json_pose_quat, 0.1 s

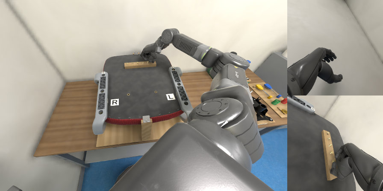R 505 -520 280, 12 -6 -99, 94 34 9, 6, tips 18 31 106, 18 62 108, 6 43 74, -10 40 66, -22 39 59. L 445 277 353, 95 -8 -29, -30 -23 -93, 60, tips 15 -9 124, 21 -84 125, 4 -84 125, -13 -85 121, -28 -87 109. Base. Head -43 50. Camera 48 -54 709, 47 -44 -77, -68 -73 0
{"right": {"position": [0.505, -0.520, 0.280], "rotation": [0.066, 0.575, 0.816, 0.008], "gripper": 0.006, "thumb": [0.018, 0.031, 0.106], "index": [0.018, 0.062, 0.108], "middle": [0.006, 0.043, 0.074], "ring": [-0.010, 0.040, 0.066], "little": [-0.022, 0.039, 0.059]}, "left": {"position": [0.445, 0.277, 0.353], "rotation": [0.344, -0.615, 0.515, -0.488], "gripper": 0.060, "thumb": [0.015, -0.009, 0.124], "index": [0.021, -0.084, 0.125], "middle": [0.004, -0.084, 0.125], "ring": [-0.013, -0.085, 0.121], "little": [-0.028, -0.087, 0.109]}, "base": [0.000, 0.000, 0.000], "head": [-0.749, 0.873]}

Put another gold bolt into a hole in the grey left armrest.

{"right": {"position": [0.505, -0.520, 0.275], "rotation": [0.067, 0.576, 0.815, 0.007], "gripper": 0.007, "thumb": [0.018, 0.032, 0.106], "middle": [0.006, 0.044, 0.074], "little": [-0.021, 0.039, 0.059]}, "left": {"position": [0.446, 0.277, 0.353], "thumb": [0.016, -0.010, 0.124], "middle": [0.004, -0.085, 0.125]}}
